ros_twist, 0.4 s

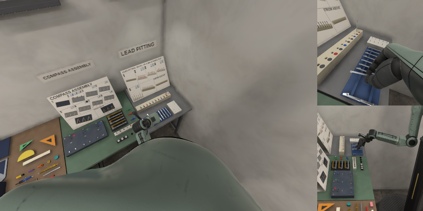R 502 184 850, 28 27 -92, 71 -71 1, 0, tips 19 47 148, 22 67 151, 8 52 80, -13 49 71. Base. Head 14 56. Camera 98 17 1689, 54 14 -83, 25 -97 0

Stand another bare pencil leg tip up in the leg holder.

twist: {linear: {x: 0.023, y: 0.035, z: 0.057}, angular: {x: -0.39, y: -0.25, z: 1.06}}
gripper: {position: 0.000}
thumb: {thumb_x: 0.000, thumb_y: 0.005, thumb_z: -0.001}
index: {index_x: 0.002, index_y: -0.009, index_z: -0.005}
middle: {middle_x: 0.000, middle_y: 0.003, middle_z: -0.003}
ring: {ring_x: 0.000, ring_y: 0.005, ring_z: -0.005}
cmd_vel: {linear: {x: 0.000, y: 0.000}, angular: {z: 0.000}}
head: {pan: 0.00, tilt: 0.00}
